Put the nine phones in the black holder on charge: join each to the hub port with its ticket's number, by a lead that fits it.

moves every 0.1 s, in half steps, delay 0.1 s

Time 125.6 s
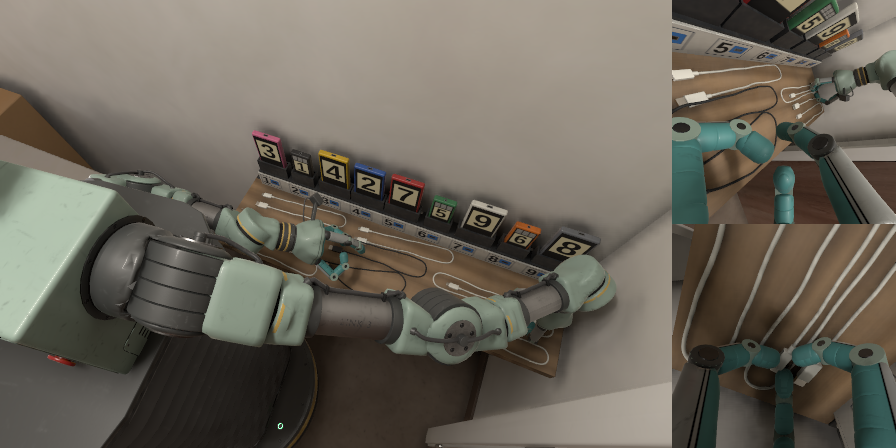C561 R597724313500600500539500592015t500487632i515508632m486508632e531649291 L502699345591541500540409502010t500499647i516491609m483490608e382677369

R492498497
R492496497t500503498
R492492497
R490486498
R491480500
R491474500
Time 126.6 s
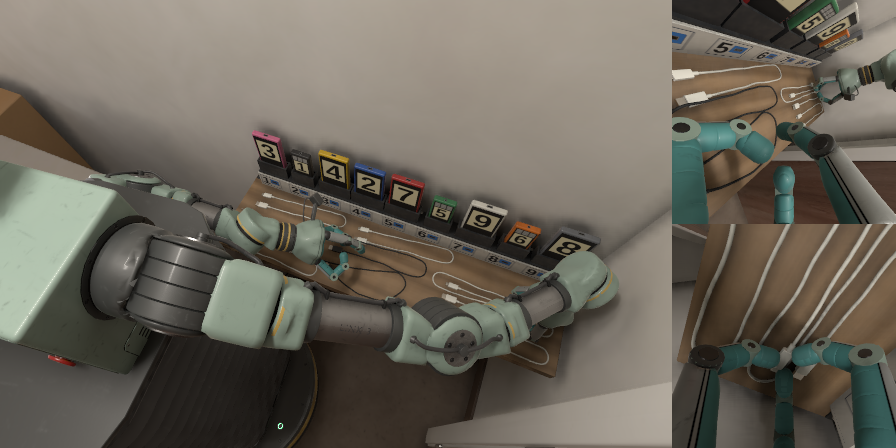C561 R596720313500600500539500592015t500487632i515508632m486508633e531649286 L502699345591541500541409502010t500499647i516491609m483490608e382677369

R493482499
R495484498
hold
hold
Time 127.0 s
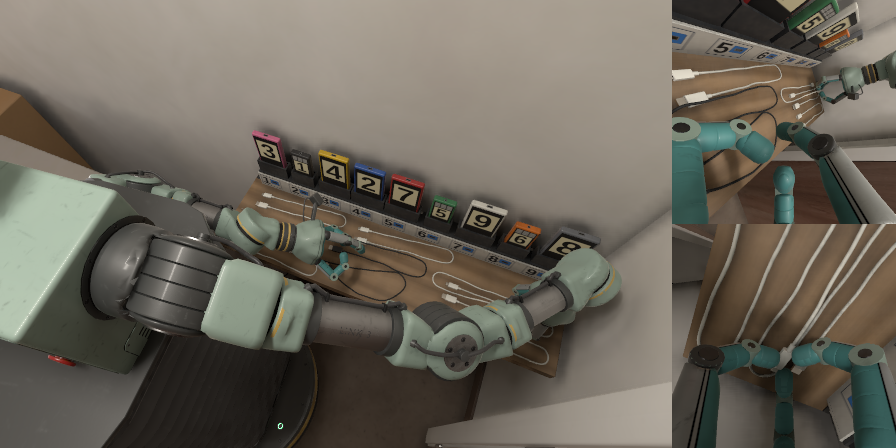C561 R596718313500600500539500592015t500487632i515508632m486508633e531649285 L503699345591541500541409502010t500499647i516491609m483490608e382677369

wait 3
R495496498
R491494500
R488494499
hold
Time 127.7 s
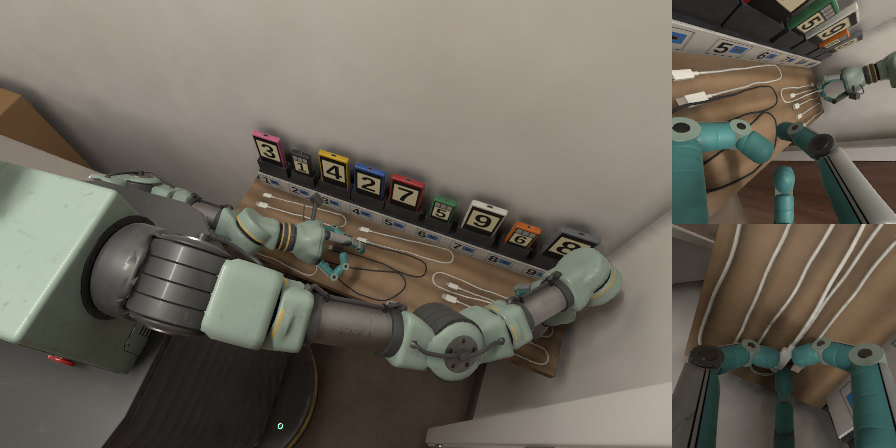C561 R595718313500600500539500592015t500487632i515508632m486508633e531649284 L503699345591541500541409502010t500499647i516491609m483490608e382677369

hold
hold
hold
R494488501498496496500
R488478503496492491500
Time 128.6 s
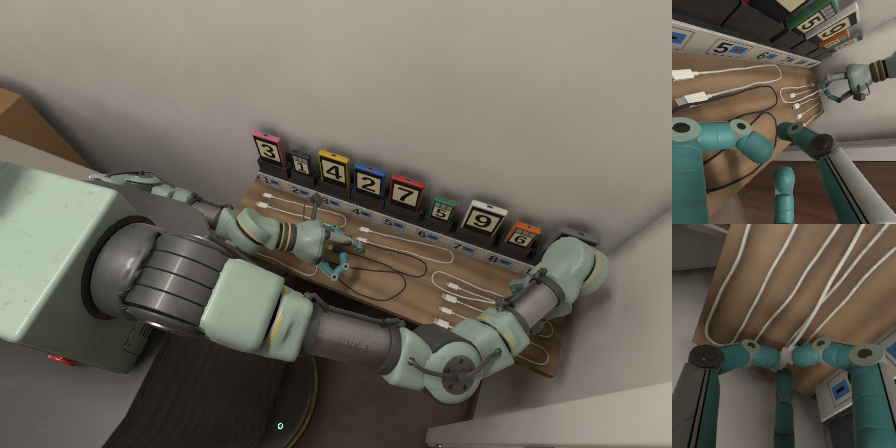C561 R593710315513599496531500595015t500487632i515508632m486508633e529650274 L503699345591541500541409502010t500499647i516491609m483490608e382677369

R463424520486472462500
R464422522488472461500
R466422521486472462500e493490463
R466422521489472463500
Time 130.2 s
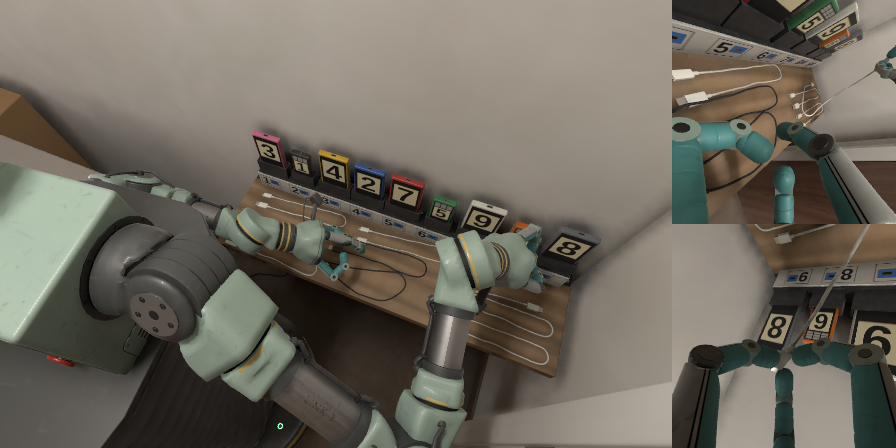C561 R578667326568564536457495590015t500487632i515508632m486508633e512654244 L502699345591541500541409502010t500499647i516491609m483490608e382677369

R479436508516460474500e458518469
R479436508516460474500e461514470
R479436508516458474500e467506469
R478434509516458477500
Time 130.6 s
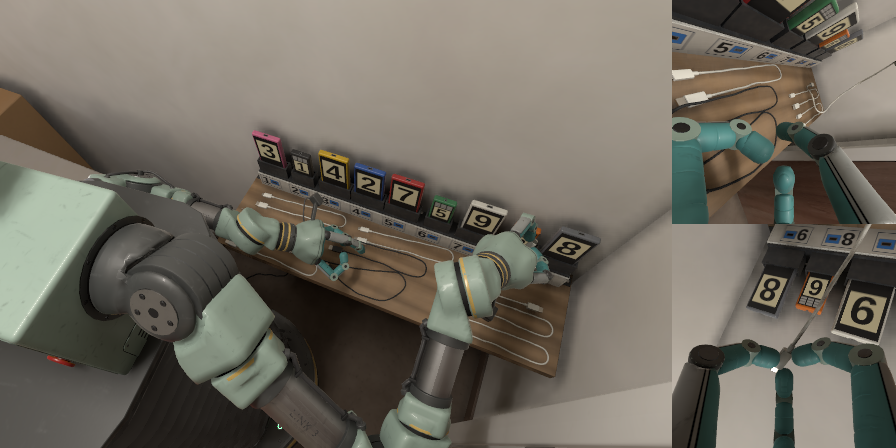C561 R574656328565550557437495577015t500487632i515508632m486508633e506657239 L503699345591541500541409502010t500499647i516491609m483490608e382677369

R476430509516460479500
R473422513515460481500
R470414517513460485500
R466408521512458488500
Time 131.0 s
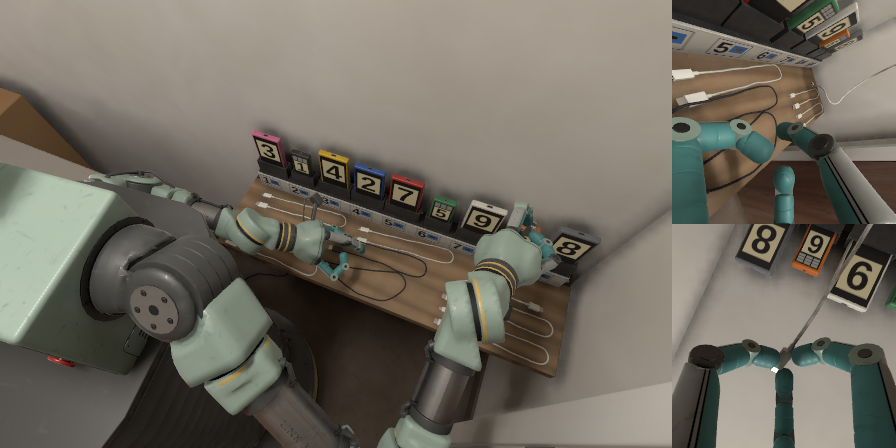C561 R570645331555539574421497561015t500487632i515508632m486508633e504653234 L503699345591541500541409502010t500499647i516491609m483490608e382677369

R464404522511458490500
R464404522509458491500e530452497
R465404524509460491500
R467406523509462491500
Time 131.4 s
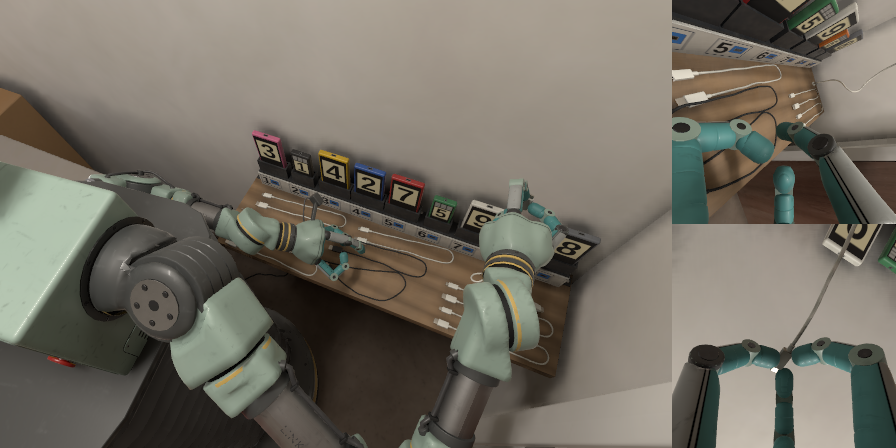C561 R565630335538532587409498541015t500487632i515508632m486508633e509644232 L503699345591540500540409502010t500499647i516491609m483490608e382677369

R474416519508468494500
R480428514508474494500
R489440510507484497500
R494450505507490497500
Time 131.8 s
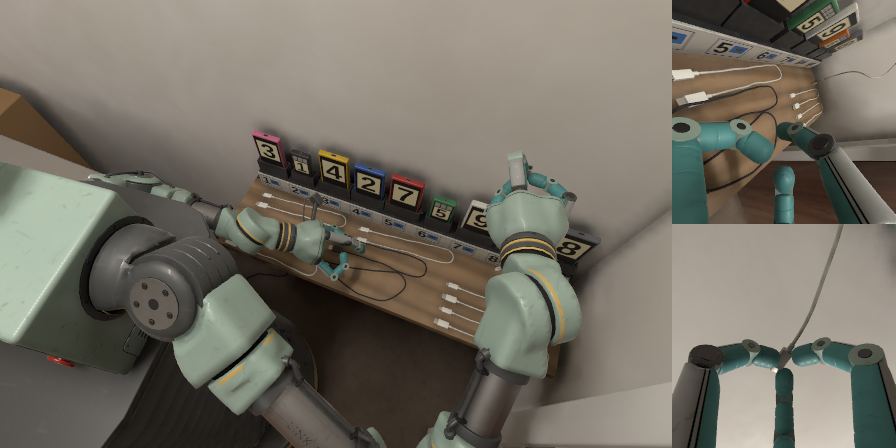C561 R561618338525527593403500526015t500487632i515508632m486508633e514640235 L503699345591541500541409502010t500499647i516491609m483490608e382677369

R497456504506494499500
R499458503506496499500
R502458504506496499500
R504458503505498497500
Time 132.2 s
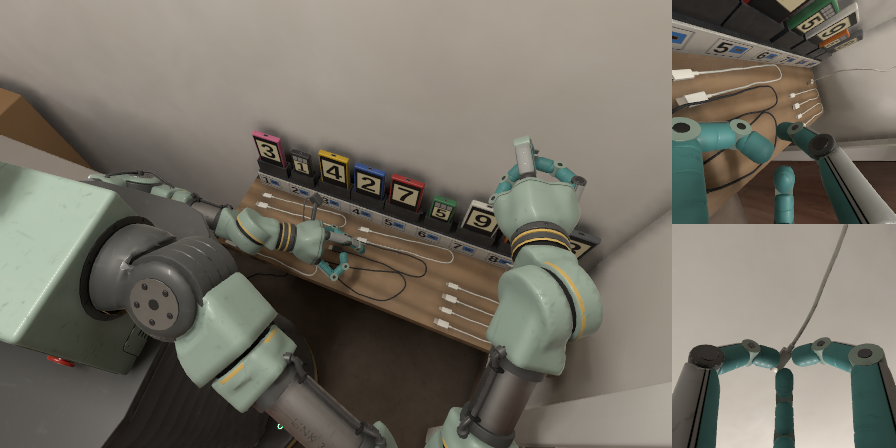C561 R561611339522524595403500523015t500487632i515508632m486508633e516638236 L503699345591541500541409502010t500499647i516491609m483490608e382677369

R502458504505498497500
R502458504505498497500
R501460502505496497500
R501464502
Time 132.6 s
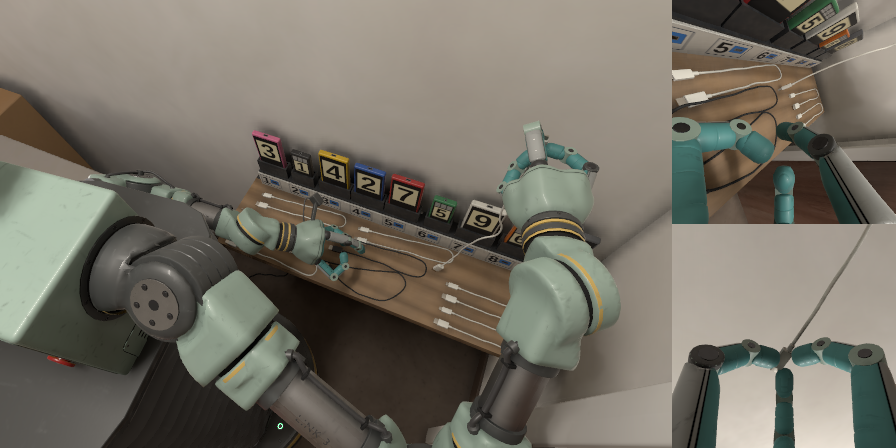C561 R562605340521521595402500521015t500487632i515508632m486508633e519636238 L503699345591541500541409502010t500499647i516491609m483490608e382677369

R500470500504498498500
R500478500
R498484501
hold
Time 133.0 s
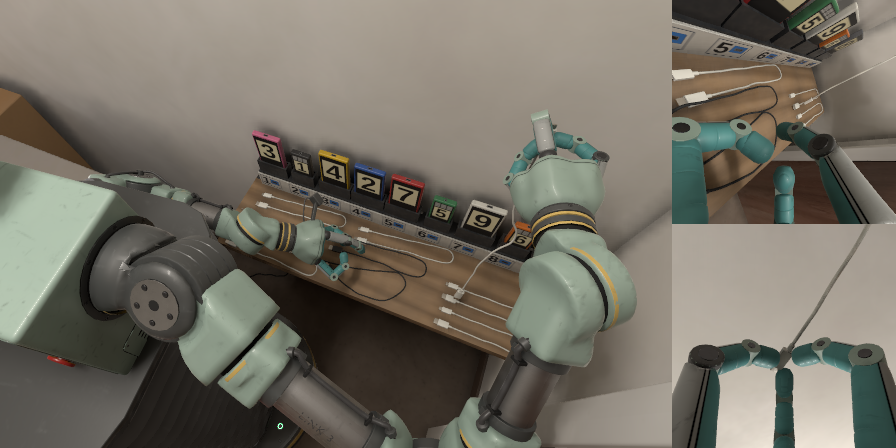C561 R563601340520519596402501521015t500487632i515508632m486508633e520634239 L503699345591541500541409502010t500499647i516491609m483490608e382677369

hold
hold
hold
hold
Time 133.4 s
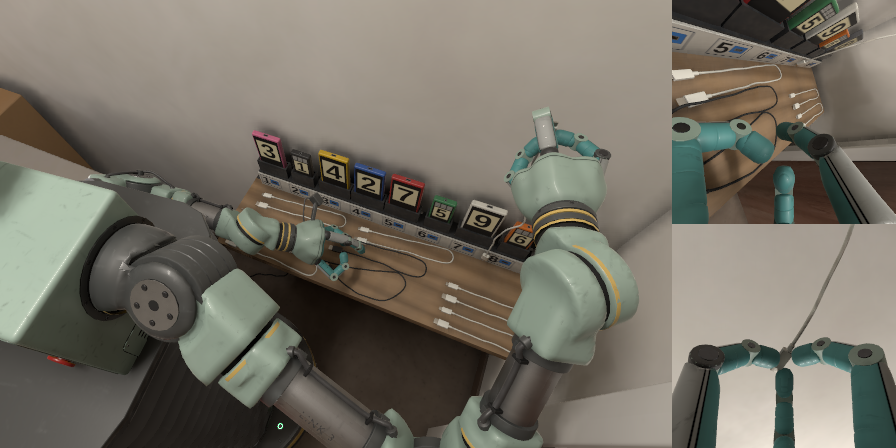C561 R563601341520519596402501521015t500487632i515508632m486508633e520634239 L503699345591541500541409502010t500499647i516491609m483490608e382677369

hold
hold
hold
hold
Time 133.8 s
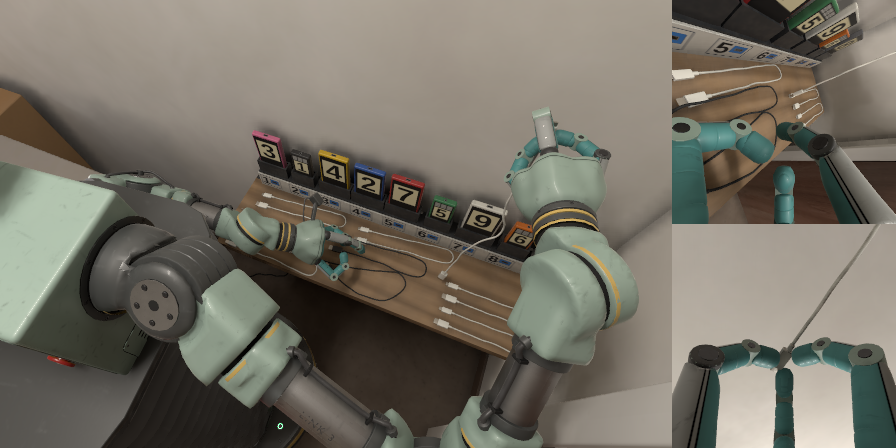C561 R563601341520519596402501521015t500487632i515508632m486508633e520634239 L503699345591541500541409502010t500499647i516491609m483490608e382677369

hold
hold
hold
hold
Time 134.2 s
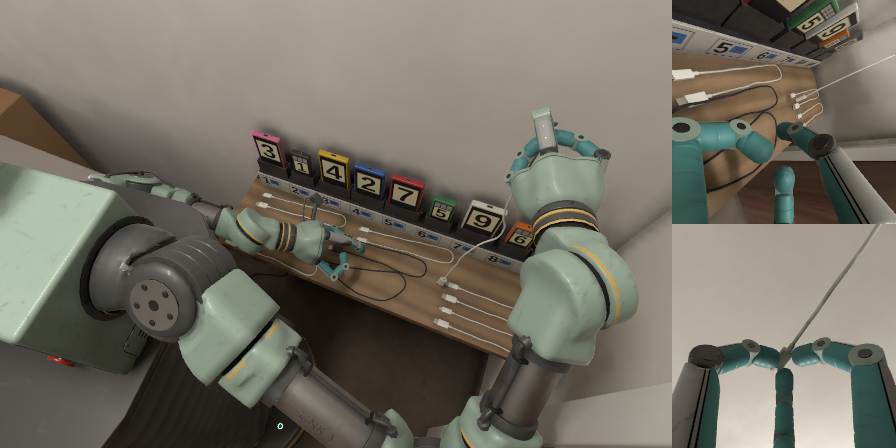C561 R563601341520519596402501521015t500487632i515508632m486508633e520634239 L503699345591541500541409502010t500499647i516491609m483490608e382677369

hold
hold
hold
hold
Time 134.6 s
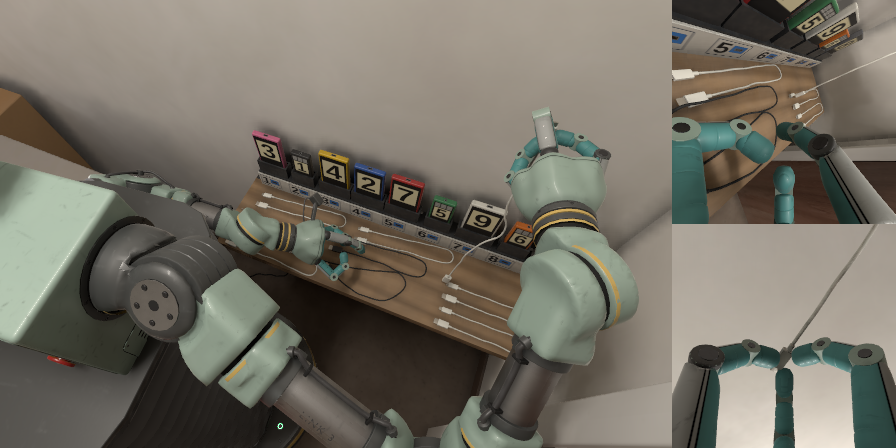C561 R563601341520519596402501521015t500487632i515508632m486508633e520634239 L503699345591541500541409502010t500499647i516491609m483490608e382677369

hold
hold
hold
hold
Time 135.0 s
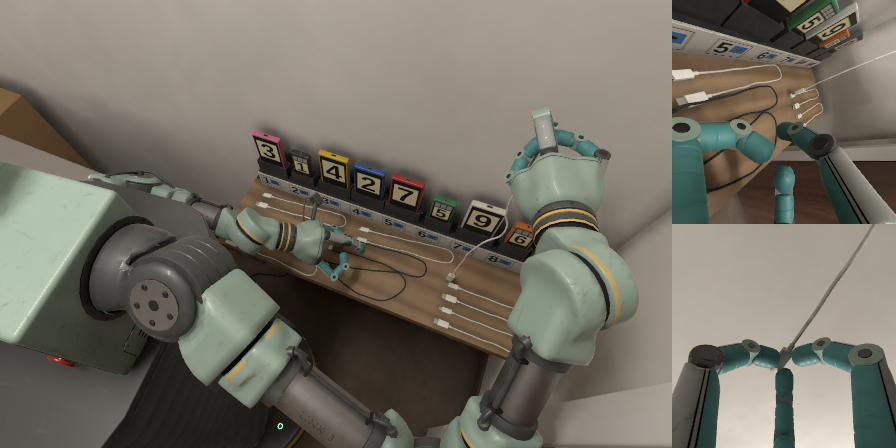C561 R563601341520519596402501521015t500487632i515508632m486508633e520634239 L503699345591541500541409502010t500499647i516491609m483490608e382677369

hold
hold
hold
hold
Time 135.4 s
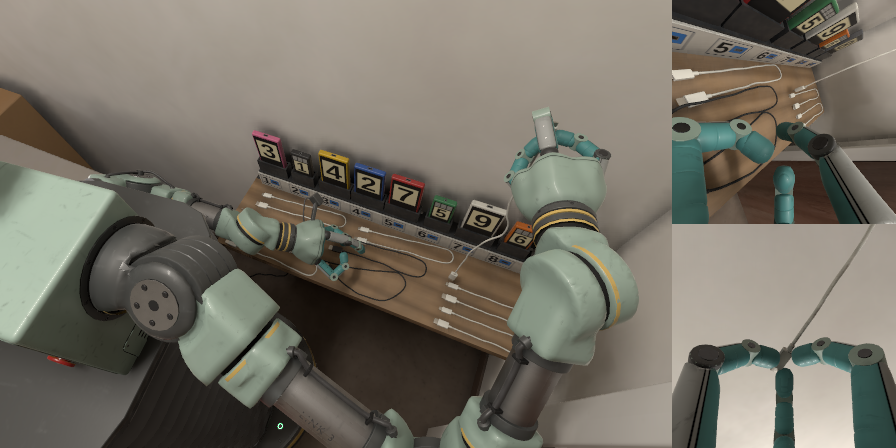C561 R563601341520519596402501521015t500487632i515508632m486508633e520634239 L503699345591541500541409502010t500499647i516491609m483490608e382677369

hold
hold
hold
hold
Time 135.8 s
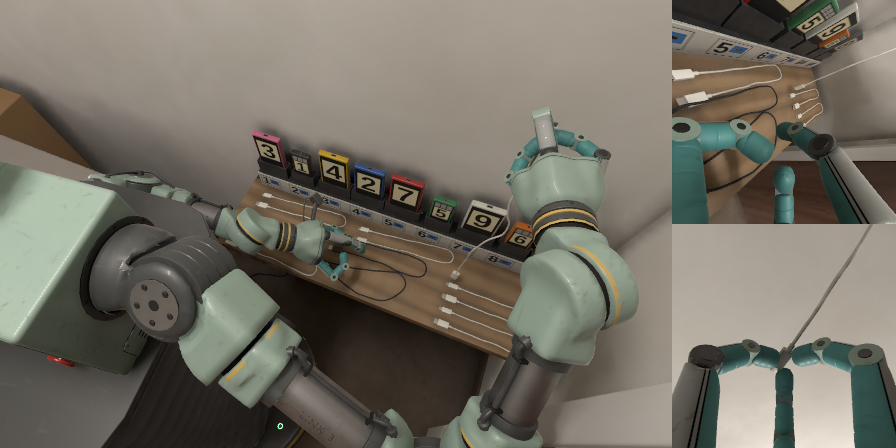C561 R563601341520519596402501521015t500487632i515508632m486508633e520634239 L503699345591541500541409502010t500499647i516491609m483490608e382677369

hold
hold
hold
hold
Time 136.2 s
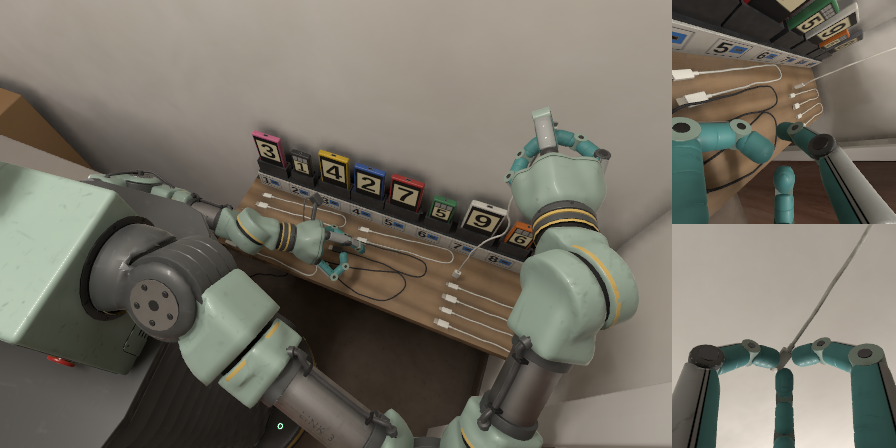C561 R563601341520519596402501521015t500487632i515508632m486508633e520634239 L503699345591541500541409502010t500499647i516491609m483490608e382677369

hold
hold
hold
hold
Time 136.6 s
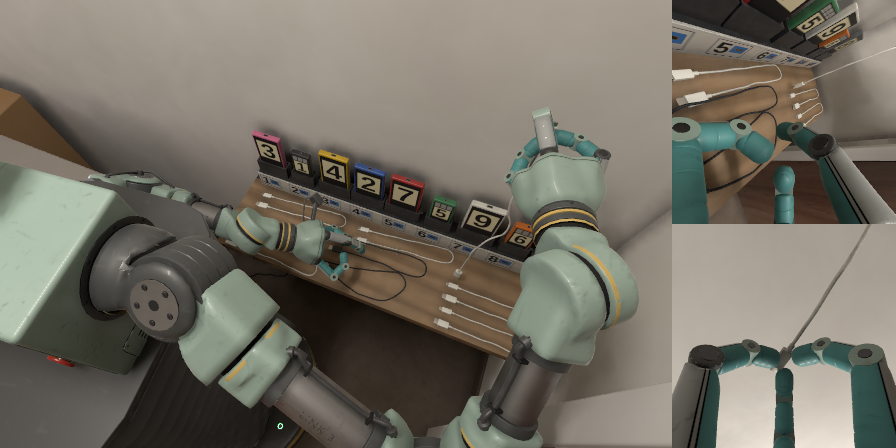C561 R563601341520519596402501521015t500487632i515508632m486508633e520634239 L503699345591541500541409502010t500499647i516491609m483490608e382677369

hold
hold
hold
hold
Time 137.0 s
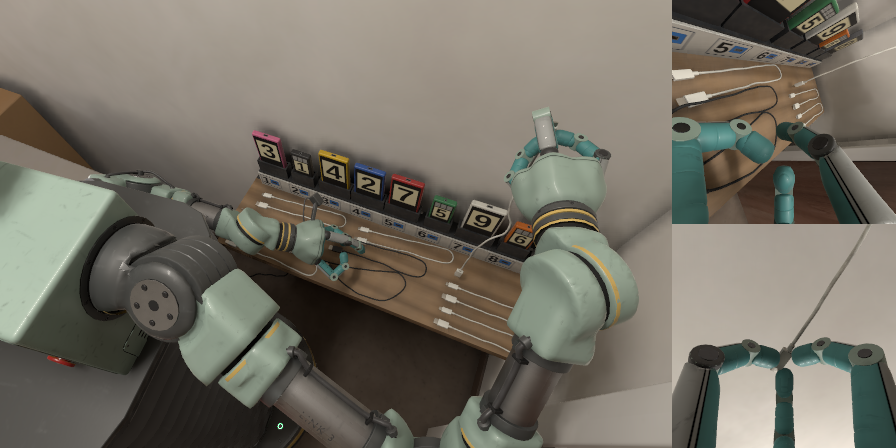C561 R563601341520519596402501521015t500487632i515508632m486508633e520634239 L503699345591541500541409502010t500499647i516491609m483490608e382677369

hold
hold
hold
hold
hold
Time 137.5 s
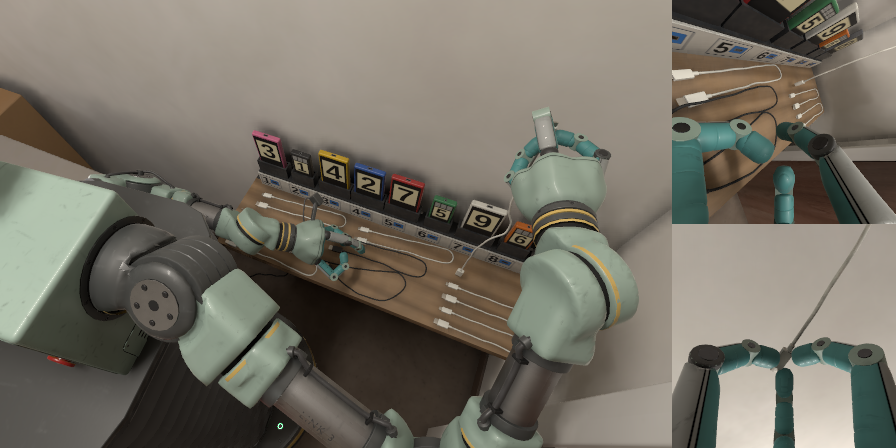C561 R563601341520519596402501521015t500487632i515508632m486508633e520634239 L503699345591541500541409502010t500499647i516491609m483490608e382677369

hold
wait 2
R498498496
R501500497500502500500
R507502497501504502500
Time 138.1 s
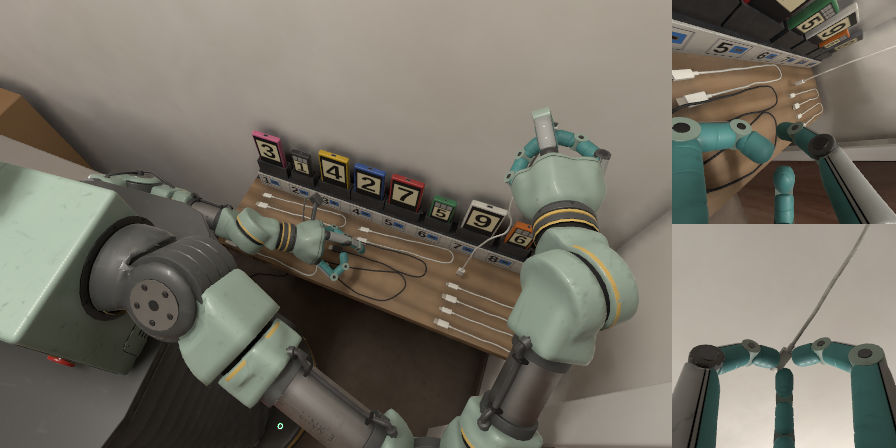C561 R563601340521519596402501521015t500487632i515508632m486508633e520634239 L503699345591541500541409502010t500499647i516491609m483490608e382677369

R512502497501506502500
R515506495500508500500i495497496m505495496
R515510495496508497500
R514516493489508492500
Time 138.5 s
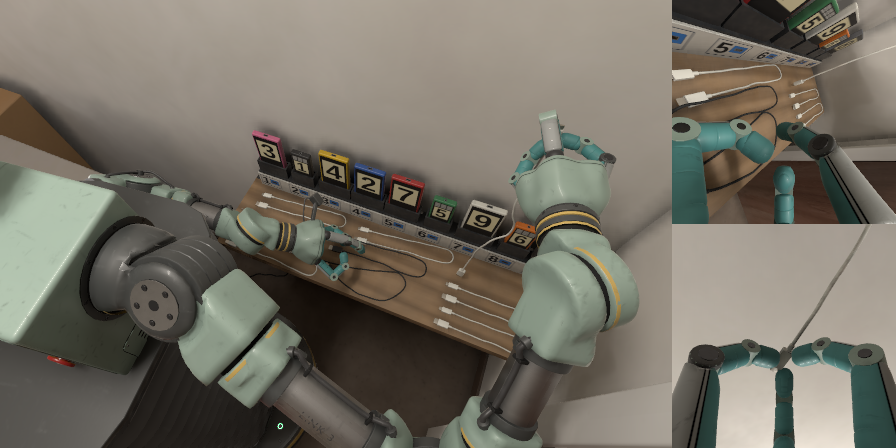C561 R566602340524520595403500524015t500486632i515508632m486508633e520635239 L503699345591541500541409502010t500499647i516491609m483490608e382677369

R514524491483506488500
R512532488476502483500
R511536486472500478500e503504507
R511540486469500477500
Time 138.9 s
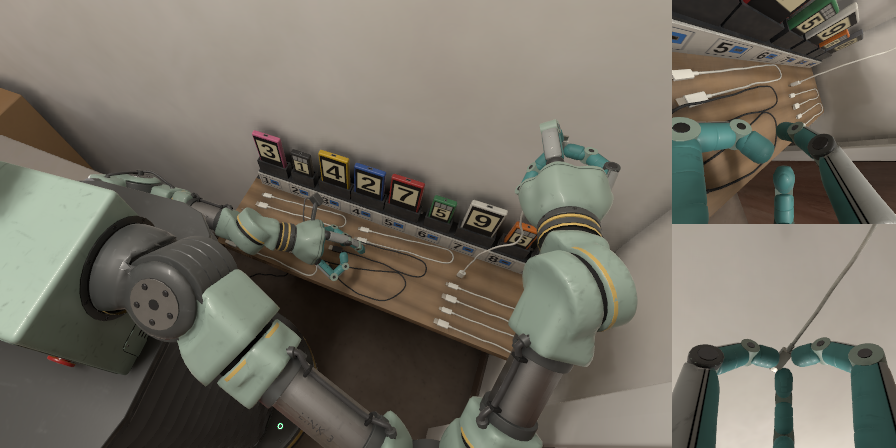C561 R569608338528528592404511526015t500486632i515508632m486508633e520634239 L503699345591541500541409502010t500499647i516491609m483490608e382677369

R512540488468500475500
R512542488466500476500
R510544489466500476500
R510546489467498474500
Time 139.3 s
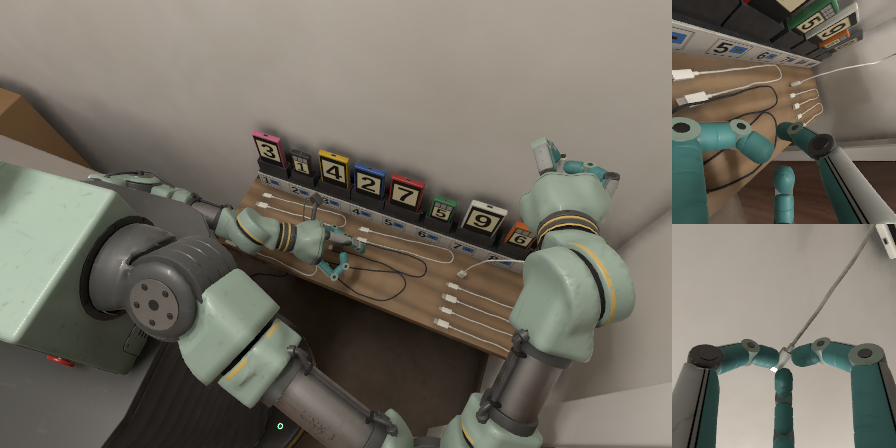C561 R571615337532540586407528522015t500486632i515508632m486508633e520634239 L503699345591541500541409502010t500499647i516491609m483490608e382677369

R509548491468494471500
R510550493468492466500
R511552495469490464500
R512554497469488464500
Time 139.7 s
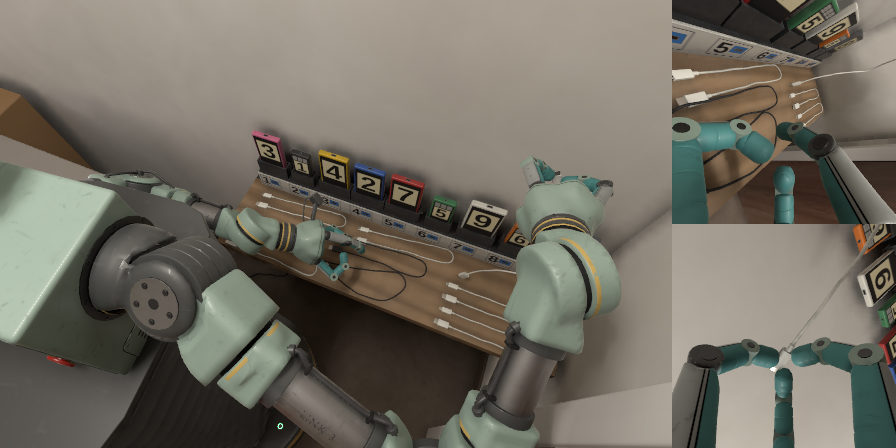C561 R573624335537549579413548512015t500486632i515508632m486508633e520634239 L502699345591541500541409502010t500499647i516491609m483490608e382677369

R510554497471486463500i496497498m505496497
R511554499470484461500
R509554500470484461500
R509554500470486461500
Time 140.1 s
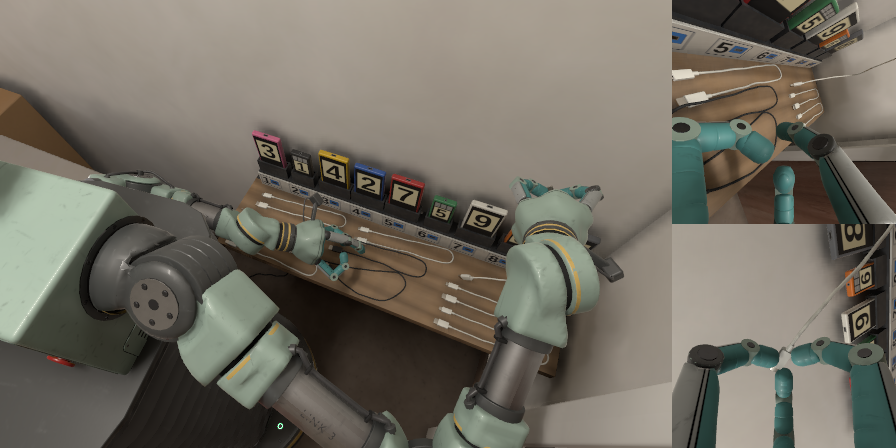C561 R576634335542553574425566495015t500486632i515508632m486508633e519636239 L503699345591541500541409502010t500499647i516491609m483490608e382677369

R508556498471486463500
R510560497471486467500
R508564498473484475500
R509572500478484486500
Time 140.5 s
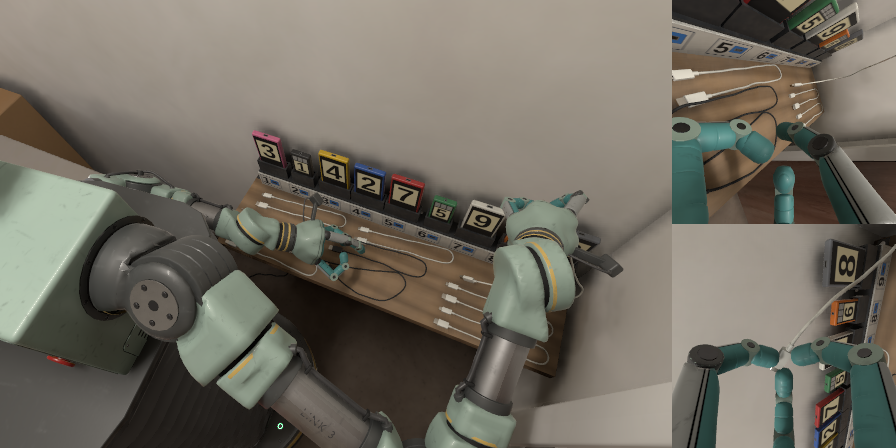C561 R578644335546556568439576478015t500486632i515508632m486508633e518639239 L502699345591541500541409502010t500499647i516491609m483490608e382677369

R507580501481484498500
R505586502483484506500
R504588503484484512500
R504590503485486516500
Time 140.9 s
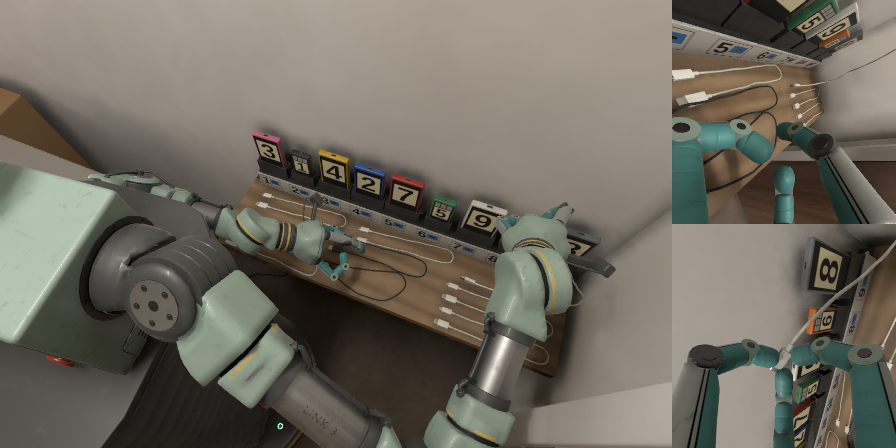C561 R579658336540564566441573465015t500486632i515508632m486508633e518639240 L503699345591541500541409502010t500499647i516491609m483490608e382677369

R501592502485486516500
R495590504482488513500
R487588504479488508500
R475584508474490501500
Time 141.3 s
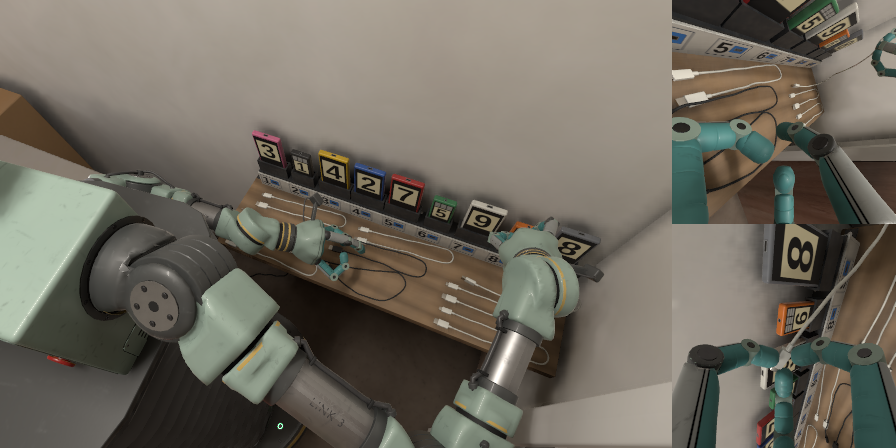C561 R579674336529572562439564454015t500486632i515508632m486508633e521639243 L503699345591541500541409502010t500499647i516491609m483490608e382677369

R464584508471492496500
R457582512470494492500
R453580514468494489500
R452576512470496488500
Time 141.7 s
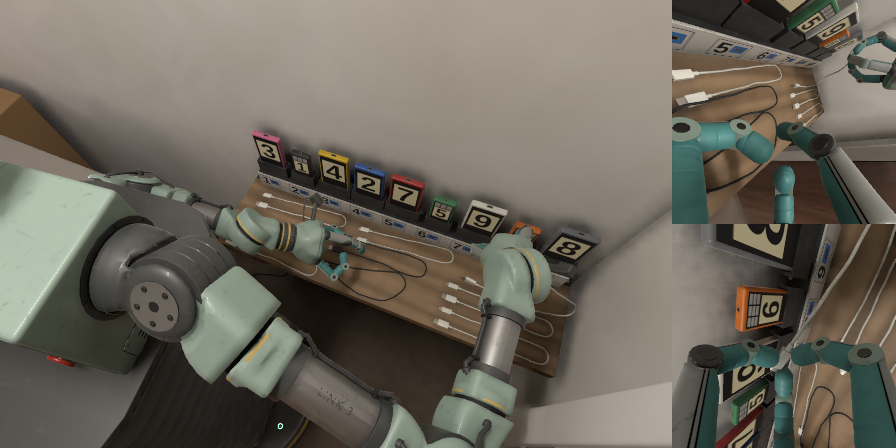C561 R573688338530581551443558441015t500486632i515508632m486508633e523637246 L502699345591541500541409502010t500499647i516491609m483490608e382677369

R456570510472496489500
R464556508476496492500
R474540506483496493500
R484522503489498496500
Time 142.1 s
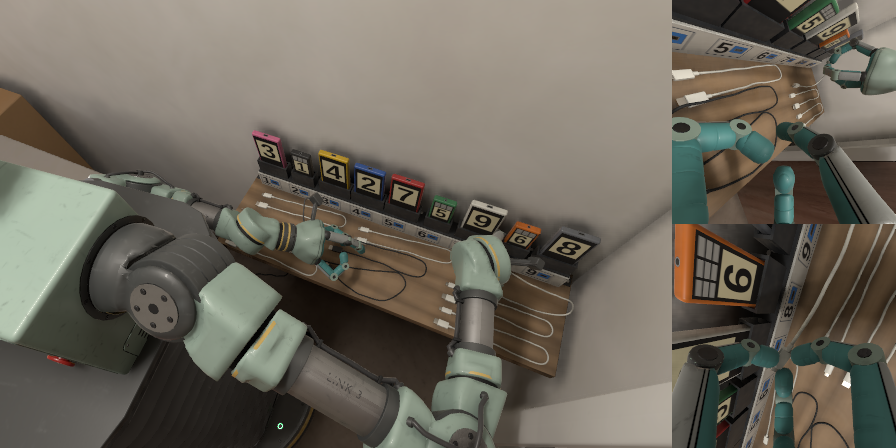C561 R568699340533586540447552432015t500486632i515508632m486508633e526636250 L503699345591541500541409502010t500499647i516491609m483490608e382677369

hold
hold
hold
hold
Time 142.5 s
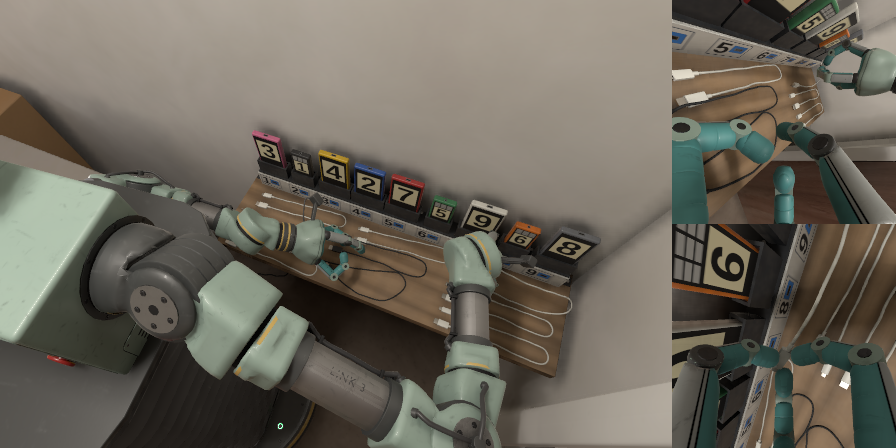C561 R567701340534586538448550431015t500486632i515508632m486508633e527636251 L503699345591541500541409502010t500499647i516491609m483490608e382677369

hold
hold
R499496498
hold
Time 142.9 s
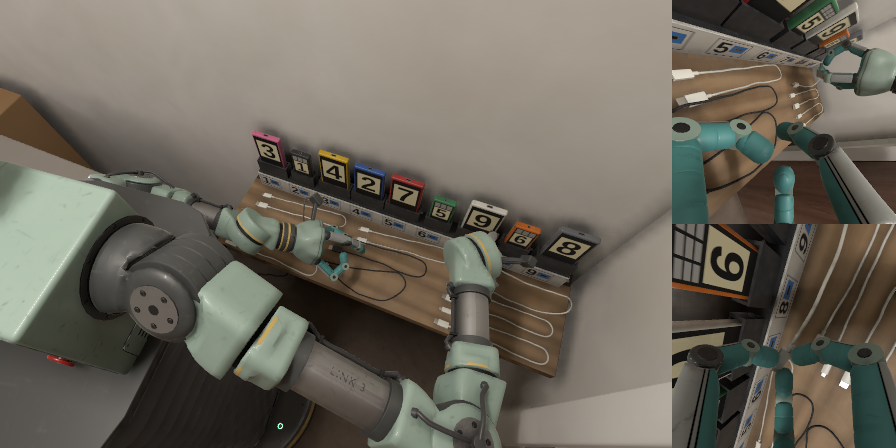C561 R567701340533586538448550431015t500486632i515508632m486508633e527636251 L503699345591541500541409502010t500499647i516491609m483490608e382677369

hold
hold
hold
hold
